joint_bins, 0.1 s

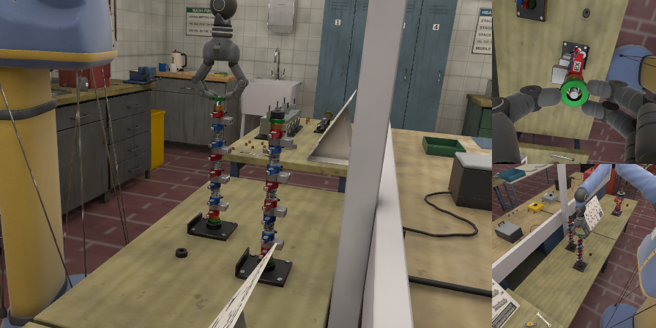R joints 109 54 -119 127 -73 0 -8, 589 -303 423, 0 0 -100, -98 19 0, 28, tips 0 -27 159, 15 24 160, -15 21 160. Torso joints 908. Base. Camera 650 -1614 602, 2 96 -28, 100 -1 6

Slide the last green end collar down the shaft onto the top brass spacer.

127 128 128 128 129 127 127 21 128 128 128 128 128 128 128 128 128 128 128 128 128
